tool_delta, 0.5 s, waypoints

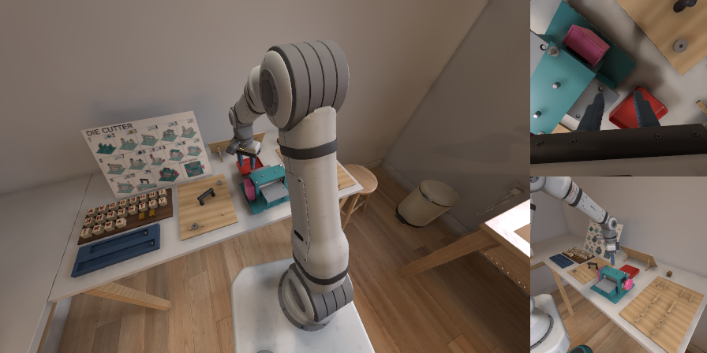R -77 529 532, 0 100 0, -94 0 35, 40. Base. Camera 657, 0 75 66, 100 0 0

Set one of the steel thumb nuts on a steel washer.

R554625572500500438500
